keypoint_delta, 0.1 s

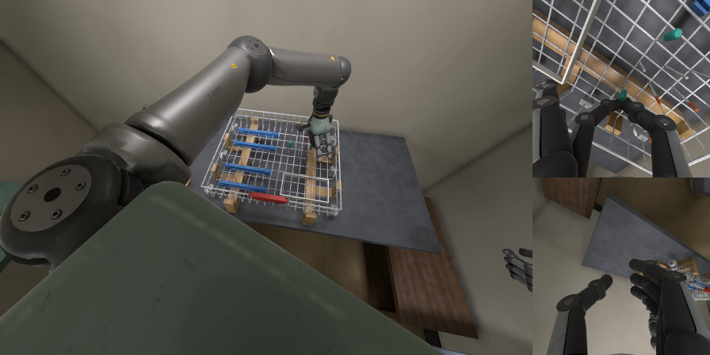R 613 467 61, -13 77 63, -91 16 -38, 25, tips 0 -22 145, 23 20 147, 0 21 146, -23 20 147. L 202 575 523, 4 99 -10, -33 10 94, 0, tips 0 7 142, 23 -92 138, 0 -1 142, -23 -90 139. Base. Camera 733, 0 85 53, 100 0 0

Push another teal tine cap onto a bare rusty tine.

R500500500t500500500i500501500m500500500r500500500 L498502498500500500500500500t500502503i500489491m500497504r500488490 B500500500
